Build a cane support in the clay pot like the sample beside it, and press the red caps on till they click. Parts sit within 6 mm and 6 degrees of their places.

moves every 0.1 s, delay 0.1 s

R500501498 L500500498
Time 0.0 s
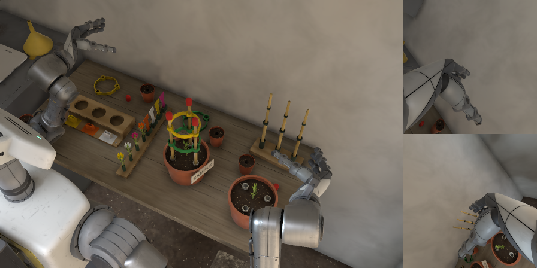C553 R556716401467517593587542524104t509490633i525612635m507613635r489613631e526771301 L426721515590518539539504408104t509510633i525388635m506387635r489387631e364796481

Ri499500500m500498500 L500499497
R501501497i497500500m499479498r500489501
Ri494500500m498453484r499455493
Ri493500499m500441458r499437468
Rm501457454r500445443
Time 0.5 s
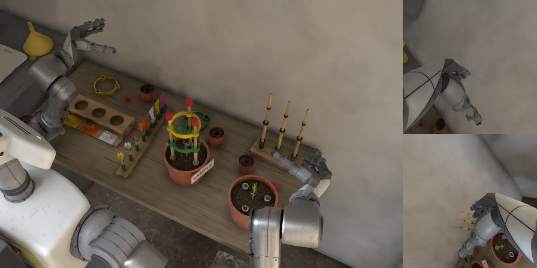C553 R556716401466517593587542524089t509490633i520612635m505577627r488583630e526771300 L425721515590518539539503408104t509510633i525388635m506387635r489387631e364796480

Rm502481466r501474449
Rr501494475
Rm500499493r501499493
Rm500500495r501501497
hold
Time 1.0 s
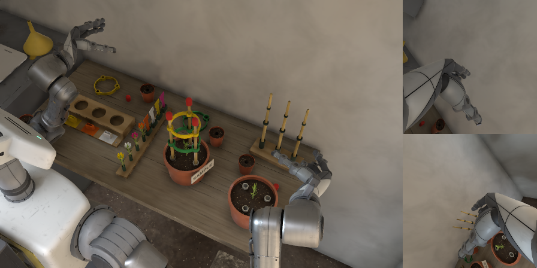C553 R556716401467517593587542524073t509490633i517612634m506547583r489542574e526771300 L426721515590518539539503408104t509510633i525388635m506387635r489387631e364796480

Rr500501498
hold
hold
Li499500500m500505500r500501500
Li496500500m499530495r499519501
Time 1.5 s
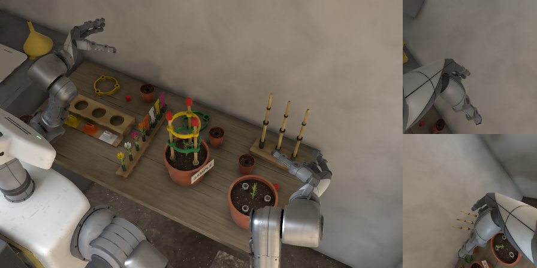C553 R556716401467517593587542524073t509490633i517612634m507547581r489544572e526771301 L426721515590518539539503408104t509510633i525388635m506388635r489387631e364796481

Li493500500m499557473r499551488
Li493500500m500556454r500566456
Lm501533453r501548446
Lm501511475r502519457
Lm501503492
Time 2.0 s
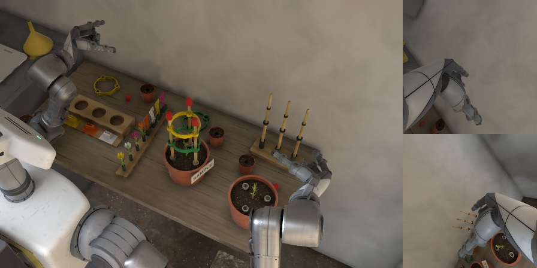C553 R556716401467517593587542524073t509490633i517612634m507547581r489544572e526771301 L425721515590518539539503408074t509510633i517388634m506451592r488455593e364796481

Lm500501495r501501493
Lr500499495
hold
hold
hold
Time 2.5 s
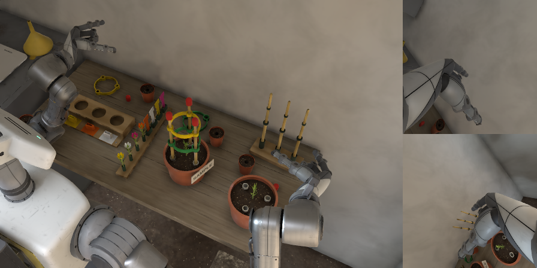C553 R556716401467517593587542524073t509490633i517612634m507547581r489544572e526771301 L426721515590518539539503408073t509510633i517388634m507453580r489456571e364796481

R501497498e502494501 L500496498e499497499
R501491498e502488501 L500490498e499491499
R500485498e501482501 L500484498e498485499
R500480498e502478501 L501479498e499480500
R500475498e503473502 L501474498e501475502
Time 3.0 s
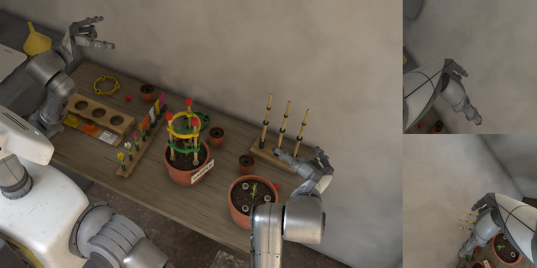C553 R556712401466517593587542524073t509490633i517612634m507547581r489544572e526767301 L425717515590518539539503408073t509510633i517388634m507453580r489456571e364792481

R500472498e504470502 L501472498e503473503
R500475498e503473501 L500475499e501476502
R501480498e502477501 L500480499e499480499
R501482498e501478501 L500480498e498481499
R501480498e501477502 L501479498e499480499
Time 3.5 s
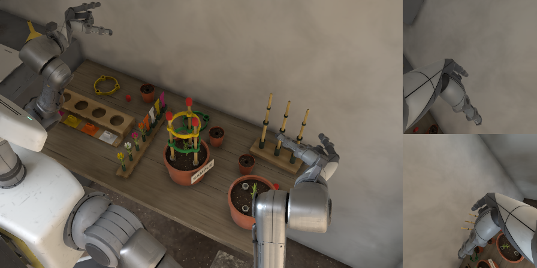C553 R556698401467517593587542524073t509490633i517612634m507547581r489544572e527754301 L425703515590518539539503408073t509510633i517388634m507453580r489456571e365780482

R500479498e502476502 L501478498e499479500
R500481498e501477501 L501480498e498481499
R500481498e501478501 L500480498e498481499
R501481498e501477501 L500480498e498481499
R501479498e502476502 L500479498e499479500
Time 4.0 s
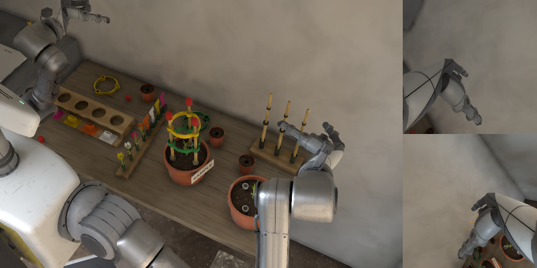C553 R556688401467517593587542524073t509490633i517612634m507547581r489544572e526743301 L425693515590518539539503408073t509510633i517388634m507453580r489456571e365769482

R501479499e502476502 L501478498e499479500
R500479498e502476502 L501478498e499479499
R500479498e501476501 L501478498e499479499
R500481498e501478501 L500480498e497481498
R501486498e499481501 L500484498e494485495
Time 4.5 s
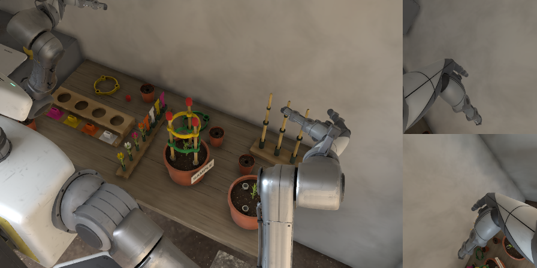C553 R556676401467517593587542524073t509490633i517612634m507547581r489544572e526732301 L426681515590518539539503408073t509510633i517388634m507453580r489456571e365757482

R501492498e499488501 L500491498e495491496
hold
L501500498
hold
hold
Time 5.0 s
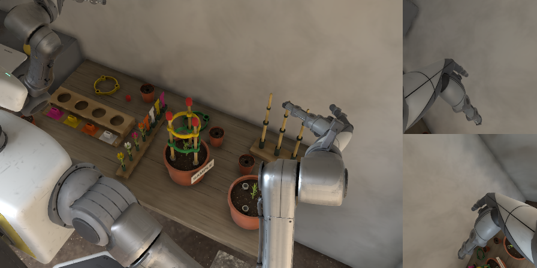C553 R556673401467517593587542524073t509490633i517612634m507547581r489544572e525727301 L426678515590518539539503408073t509510633i517388634m507453580r489456571e364753481

hold
hold
hold
hold
R500501498 B497498495
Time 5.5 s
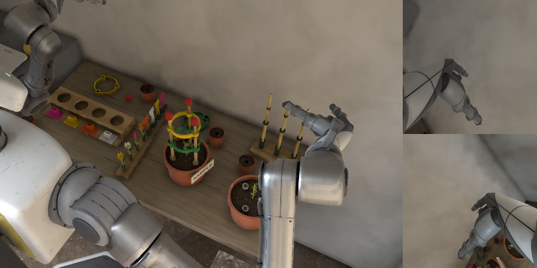C553 R556673401467517593587542524073t509490633i517612634m507547581r489544572e526727301 L425678515590518539539503408073t509510633i517388634m507453580r489456571e364753480

B487493483
B472486468
B459479454
B449474446
B445473443
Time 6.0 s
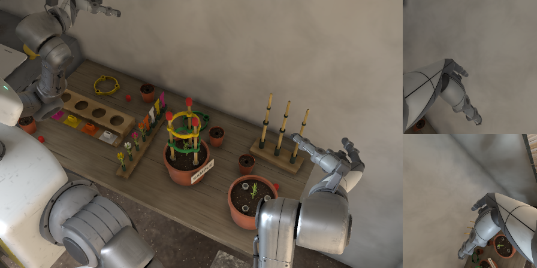C553 R559673372477517596590542514073t509490633i517612634m507547581r489544572e519728279 L441679499594518529529503404073t509510633i517388634m507453580r489456571e375752472

B448475446
B457477448
B471482461
B487490481
hold
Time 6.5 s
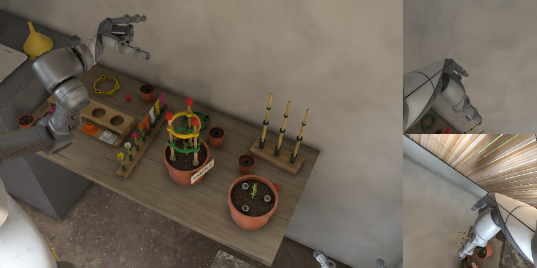C553 R560675317492516598590543501073t509490633i517612634m507547581r489544572e502725233 L464676460597519515514505401073t509510633i517388634m507453580r489456571e385755448

hold
hold
hold
L500501500
hold
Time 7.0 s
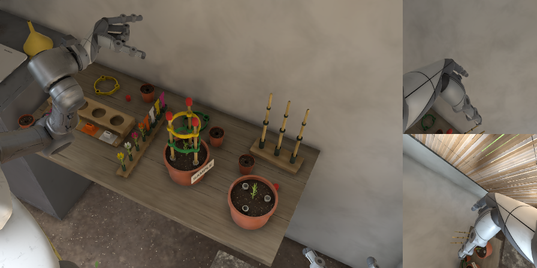C553 R556673319493517598591542500073t509490633i517612634m507547581r489544572e501724231 L460677463597518514514505401073t509510633i517388634m507453580r489456571e383757448

hold
hold
hold
L498502503
R495501500 L495500500500500500500 B501501500
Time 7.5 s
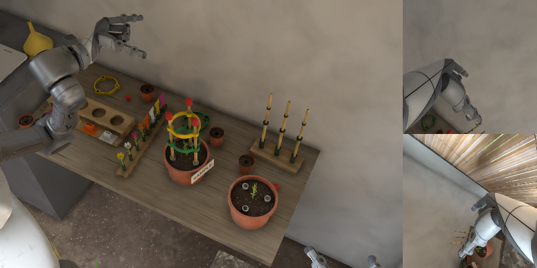C553 R557673320492517598591542500073t509490633i517612634m507547581r489544572e501724232 L460677463597518515514504401073t509510633i517388634m507453580r489456571e383757448

hold
hold
L498503506
hold
hold
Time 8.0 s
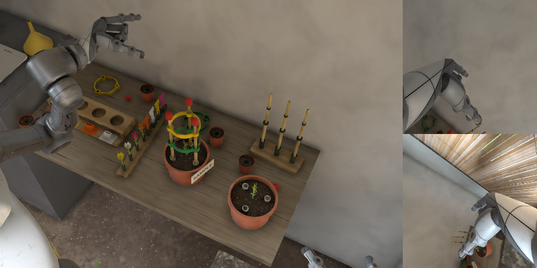C553 R556674320492517598591542500073t509490633i517612634m507547581r489544572e501725232 L459676463597518515514505401073t509510633i517388634m507453580r489456571e383756448

hold
hold
hold
hold
hold
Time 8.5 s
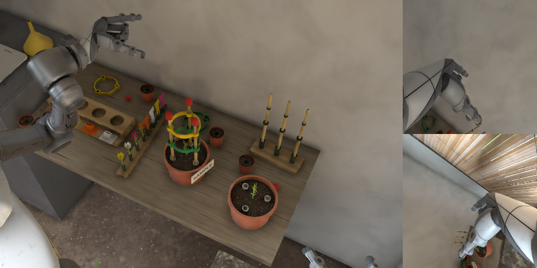C553 R556674320492517598591542500073t509490633i517612634m507547581r489544572e501725232 L460676463597518515514505401073t509510633i517388634m507453580r489456571e383756449

hold
hold
hold
hold
hold
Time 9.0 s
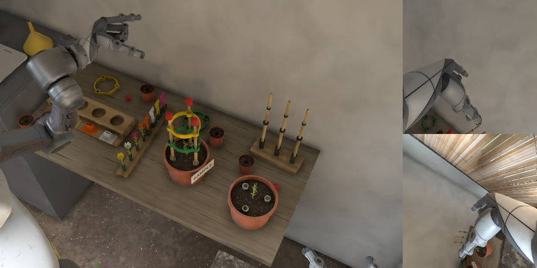C553 R556674320492517598591542500073t509490633i517612634m507547581r489544572e501725232 L459676463597518515514505401073t509510633i517388634m507453580r489456571e383756448

hold
hold
hold
hold
hold
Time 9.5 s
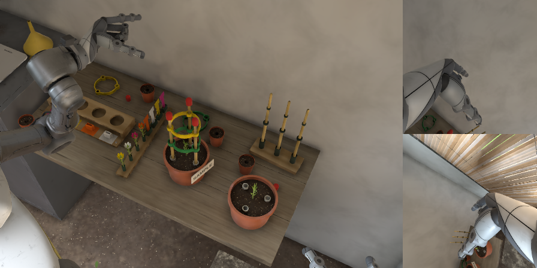C553 R556674320492517598591542500073t509490633i517612634m507547581r489544572e501725232 L459676463597518515514505401073t509510633i517388634m507453580r489456571e383756448

hold
hold
hold
hold
hold
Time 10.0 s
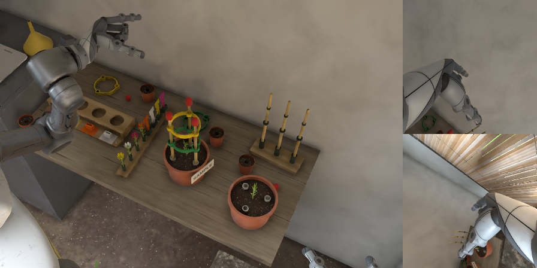C553 R556674320492517598591542500073t509490633i517612634m507547581r489544572e501725232 L459676463597518515514505401073t509510633i517388634m507453580r489456571e383756448

hold
hold
hold
hold
hold
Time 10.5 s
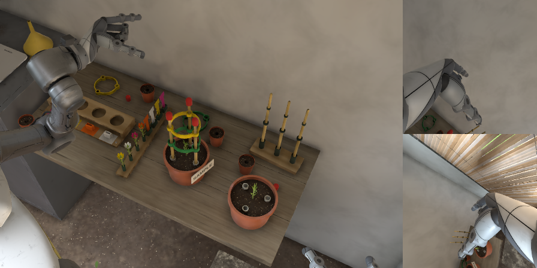C553 R556674320492517598591542500073t509490633i517612634m507547581r489544572e501725232 L459676463597518515514505401073t509510633i517388634m507453580r489456571e383756448

hold
hold
hold
hold
hold
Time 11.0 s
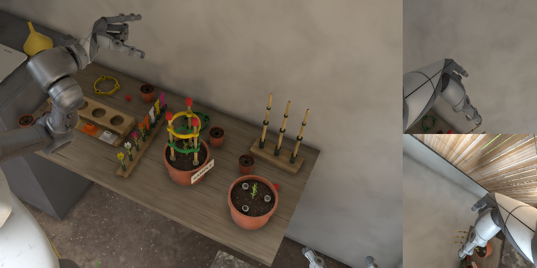C553 R556674320492517598591542500073t509490633i517612634m507547581r489544572e501725232 L459676463597518515514505401073t509510633i517388634m507453580r489456571e383756448

hold
hold
hold
hold
hold
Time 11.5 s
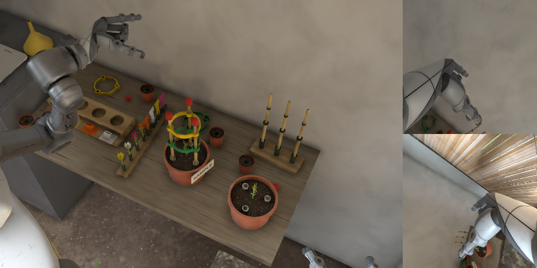C553 R556674320492517598591542500073t509490633i517612634m507547581r489544572e501725232 L459676463597518515514505401073t509510633i517388634m507453580r489456571e383756448

hold
hold
hold
hold
hold
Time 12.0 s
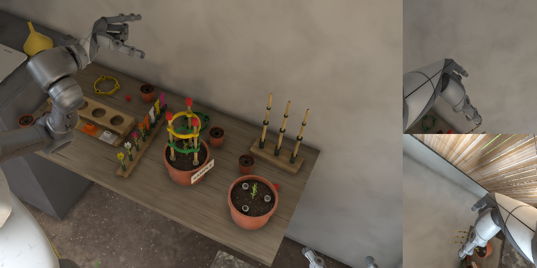C553 R556674320492517598591542500073t509490633i517612634m507547581r489544572e501725232 L459676463597518515514505401073t509510633i517388634m507453580r489456571e383756448

hold
hold
hold
hold
hold
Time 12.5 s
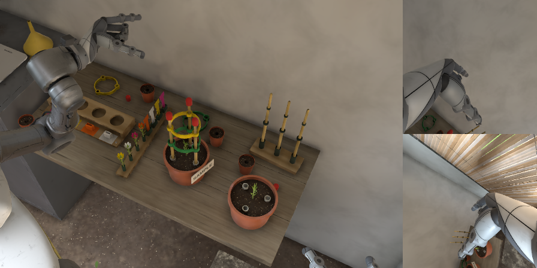C553 R556674320492517598591542500073t509490633i517612634m507547581r489544572e501725232 L459676463597518515514505401073t509510633i517388634m507453580r489456571e383756448

hold
hold
hold
hold
hold
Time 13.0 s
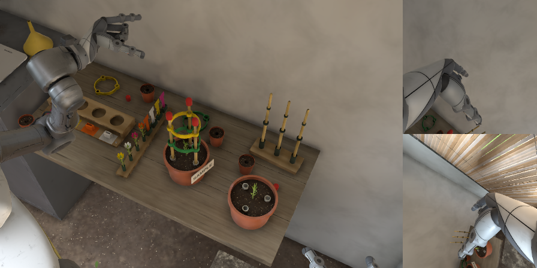C553 R556674320492517598591542500073t509490633i517612634m507547581r489544572e501725232 L459676463597518515514505401073t509510633i517388634m507453580r489456571e383756448

hold
hold
hold
hold
hold
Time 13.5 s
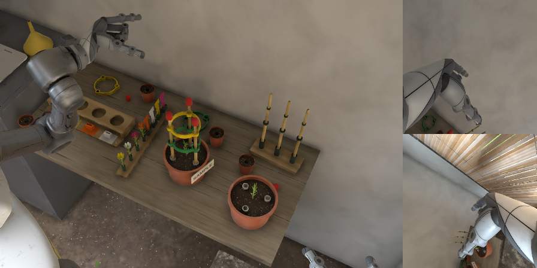C553 R556674320492517598591542500073t509490633i517612634m507547581r489544572e501725232 L459676463597518515514505401073t509510633i517388634m507453580r489456571e383756448

hold
hold
hold
hold
hold
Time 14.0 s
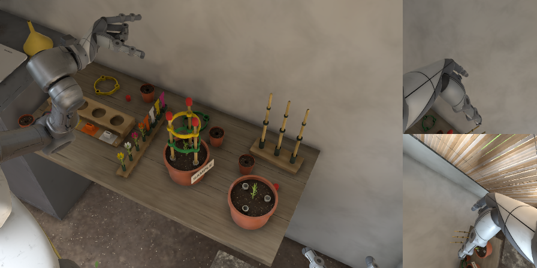C553 R556674320492517598591542500073t509490633i517612634m507547581r489544572e501725232 L459676463597518515514505401073t509510633i517388634m507453580r489456571e383756448

hold
hold
hold
hold
hold
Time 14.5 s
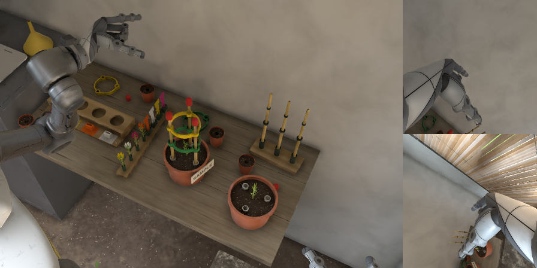C553 R556674320492517598591542500073t509490633i517612634m507547581r489544572e501725232 L459676463597518515514505401073t509510633i517388634m507453580r489456571e383756448

hold
hold
hold
hold
hold
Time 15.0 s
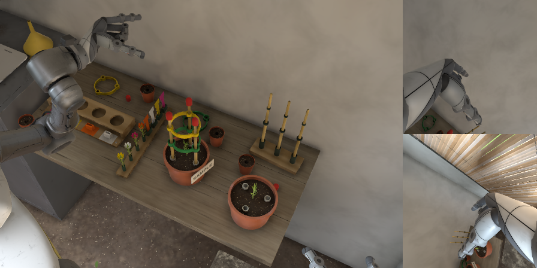C553 R556674320492517598591542500073t509490633i517612634m507547581r489544572e501725232 L459676463597518515514505401073t509510633i517388634m507453580r489456571e383756448

hold
hold
hold
hold
hold
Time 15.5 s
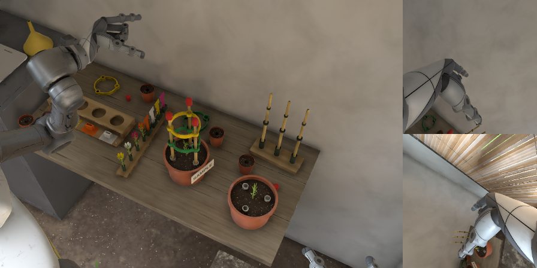C553 R556674320492517598591542500073t509490633i517612634m507547581r489544572e501725232 L459676463597518515514505401073t509510633i517388634m507453580r489456571e383756448

hold
hold
hold
hold
hold
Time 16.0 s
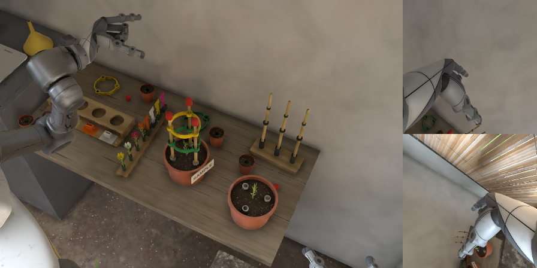C553 R556674320492517598591542500073t509490633i517612634m507547581r489544572e501725232 L459676463597518515514505401073t509510633i517388634m507453580r489456571e383756448

hold
hold
hold
hold
hold
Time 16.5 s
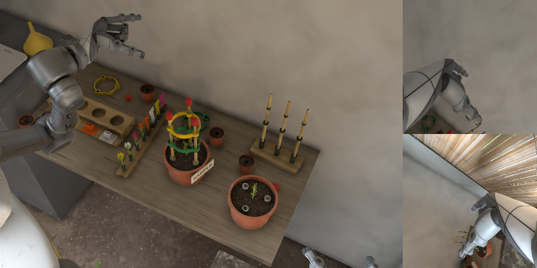C553 R556674320492517598591542500073t509490633i517612634m507547581r489544572e501725232 L459676463597518515514505401073t509510633i517388634m507453580r489456571e383756448

hold
hold
hold
hold
hold
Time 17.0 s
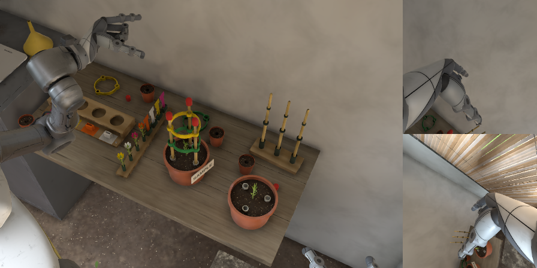C553 R556674320492517598591542500073t509490633i517612634m507547581r489544572e501725232 L459676463597518515514505401073t509510633i517388634m507453580r489456571e383756448

hold
hold
hold
hold
hold
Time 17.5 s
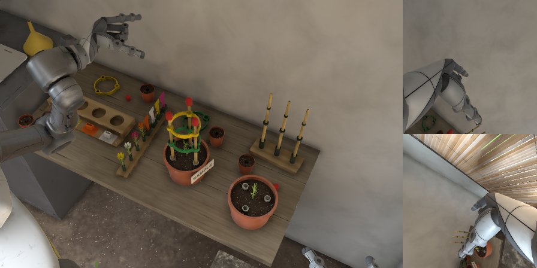C553 R556674320492517598591542500073t509490633i517612634m507547581r489544572e501725232 L459676463597518515514505401073t509510633i517388634m507453580r489456571e383756448

hold
hold
hold
hold
hold
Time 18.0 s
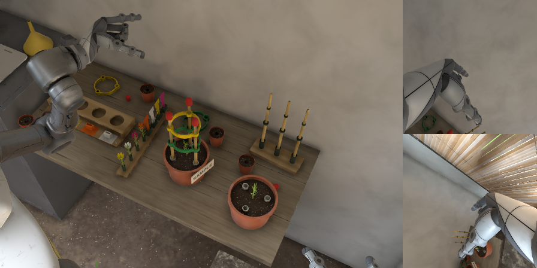C553 R556674320492517598591542500073t509490633i517612634m507547581r489544572e501725232 L459676463597518515514505401073t509510633i517388634m507453580r489456571e383756448

hold
hold
hold
hold
hold
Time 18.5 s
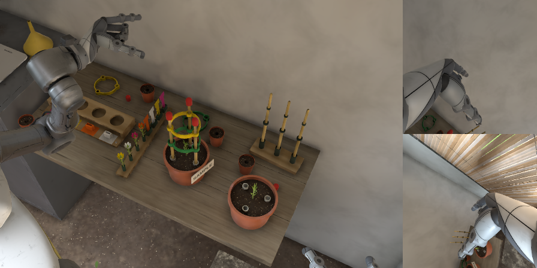C553 R556674320492517598591542500073t509490633i517612634m507547581r489544572e501725232 L459676463597518515514505401073t509510633i517388634m507453580r489456571e383756448

hold
hold
hold
hold
hold
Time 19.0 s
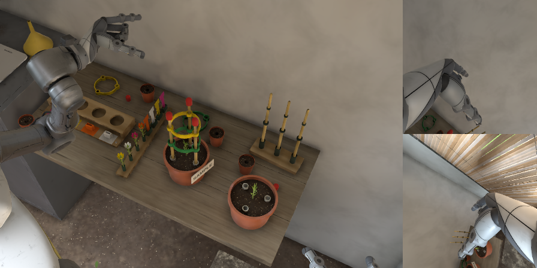C553 R556674320492517598591542500073t509490633i517612634m507547581r489544572e501725232 L459676463597518515514505401073t509510633i517388634m507453580r489456571e383756448

hold
hold
hold
hold
hold
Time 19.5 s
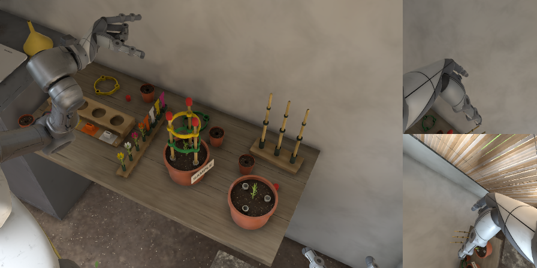C553 R556674320492517598591542500073t509490633i517612634m507547581r489544572e501725232 L459676463597518515514505401073t509510633i517388634m507453580r489456571e383756448

hold
hold
hold
hold
hold
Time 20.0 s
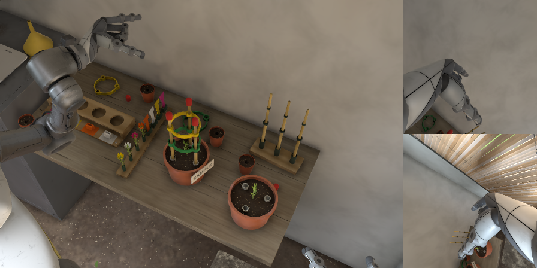C553 R556674320492517598591542500073t509490633i517612634m507547581r489544572e501725232 L459676463597518515514505401073t509510633i517388634m507453580r489456571e383756448

hold
hold
hold
hold
hold
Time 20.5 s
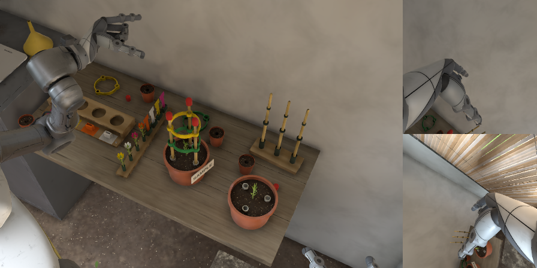C553 R556674320492517598591542500073t509490633i517612634m507547581r489544572e501725232 L459676463597518515514505401073t509510633i517388634m507453580r489456571e383756448

hold
hold
hold
hold
hold
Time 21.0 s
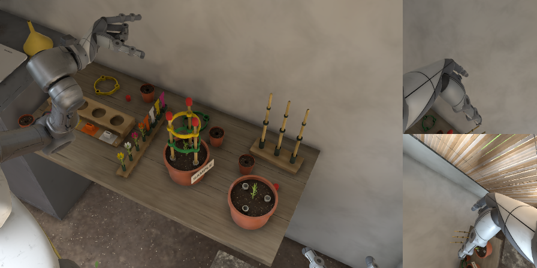C553 R556674320492517598591542500073t509490633i517612634m507547581r489544572e501725232 L459676463597518515514505401073t509510633i517388634m507453580r489456571e383756448

hold
hold
hold
hold
hold
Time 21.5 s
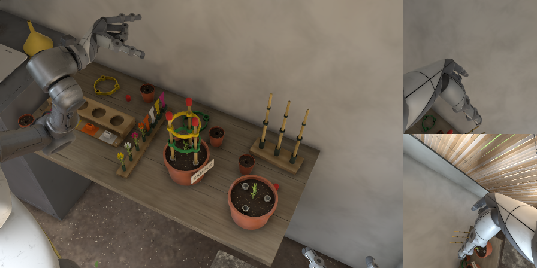C553 R556674320492517598591542500073t509490633i517612634m507547581r489544572e501725232 L459676463597518515514505401073t509510633i517388634m507453580r489456571e383756448

hold
hold
hold
hold
hold
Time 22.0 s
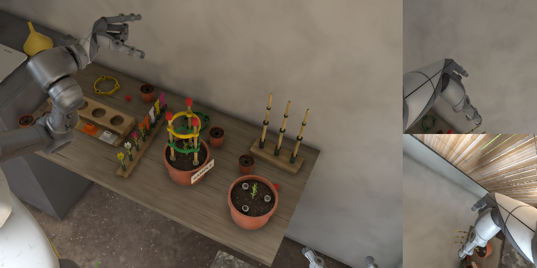C553 R556674320492517598591542500073t509490633i517612634m507547581r489544572e501725232 L459676463597518515514505401073t509510633i517388634m507453580r489456571e383756448

hold
hold
hold
hold
hold
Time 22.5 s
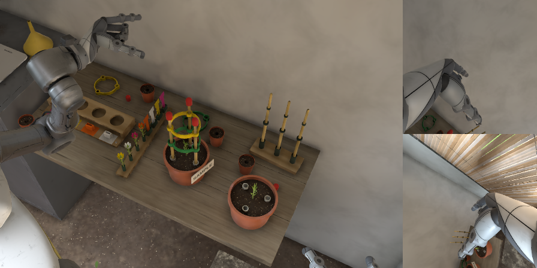C553 R556674320492517598591542500073t509490633i517612634m507547581r489544572e501725232 L459676463597518515514505401073t509510633i517388634m507453580r489456571e383756448

hold
hold
hold
hold
hold
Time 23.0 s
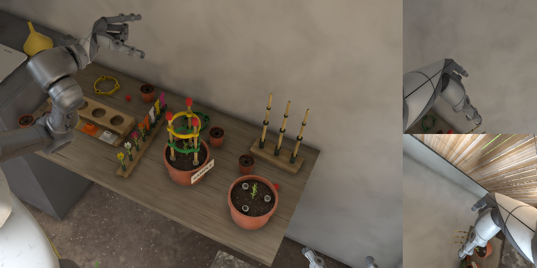C553 R556674320492517598591542500073t509490633i517612634m507547581r489544572e501725232 L459676463597518515514505401073t509510633i517388634m507453580r489456571e383756448

hold
hold
hold
hold
hold
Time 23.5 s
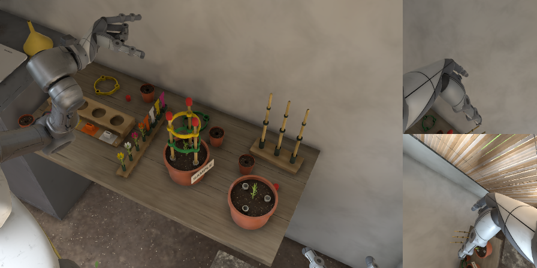C553 R556674320492517598591542500073t509490633i517612634m507547581r489544572e501725232 L459676463597518515514505401073t509510633i517388634m507453580r489456571e383756448

hold
hold
hold
hold
hold
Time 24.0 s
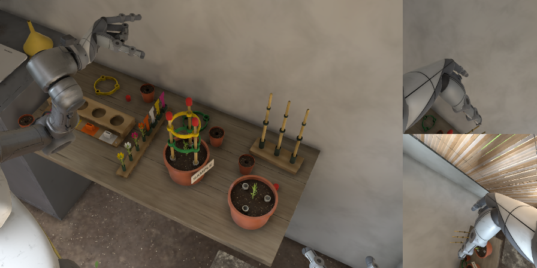C553 R556674320492517598591542500073t509490633i517612634m507547581r489544572e501725232 L459676463597518515514505401073t509510633i517388634m507453580r489456571e383756448

hold
hold
hold
hold
hold
